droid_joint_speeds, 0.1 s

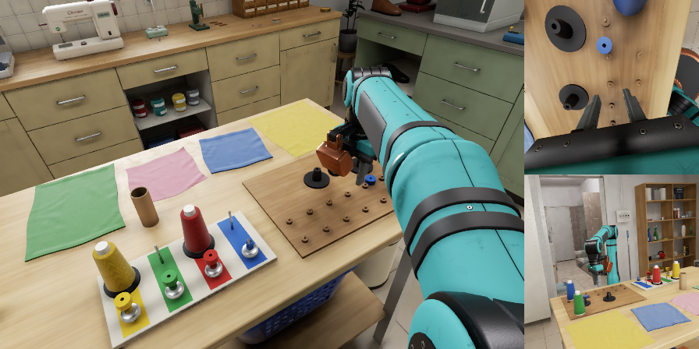R joints 50 -13 112 1 81 -134, 359 -353 79, 1 1 -100, -99 11 -1, 40. Camera 68 211 579, 58 -53 -63, -71 -71 -6

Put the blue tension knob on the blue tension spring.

[0.22, 0.19, -0.12, -0.04, -0.08, -0.38, 0.63]
